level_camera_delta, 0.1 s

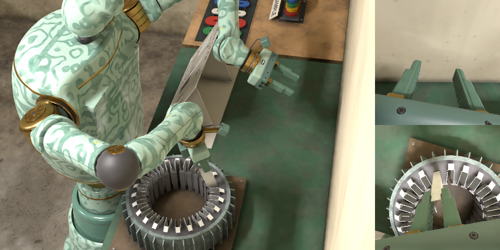R -31 1256 1048, 21 98 7, 26 1 -97, 14. L 229 1178 1274, 85 43 -30, -37 11 -92, 50. Base. Camera 1448, -5 72 69, 100 6 0

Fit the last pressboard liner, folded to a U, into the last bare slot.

R510503502496500511498 L500500500 B500500500
